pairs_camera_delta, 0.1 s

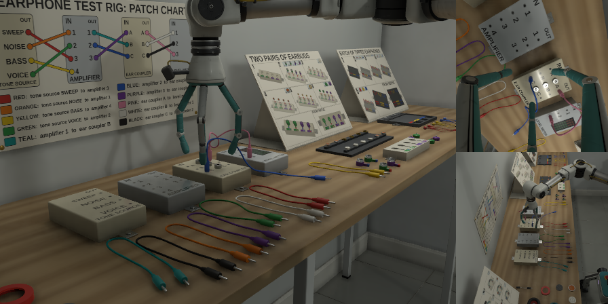R -45 0 977, 0 97 25, 9 -25 97, 100, tips 0 -56 200, 49 28 200, -48 28 199. Base. Camera 318, 0 -97 -25

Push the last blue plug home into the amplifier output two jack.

position x=+0 y=-7 z=-1 grip=+1 thumb thumb_x=+0 thumb_y=+0 thumb_z=+0 index index_x=+0 index_y=+1 index_z=+0 middle middle_x=+0 middle_y=+0 middle_z=+0 | base forward=+0 left=+0 turn_left=+0.0
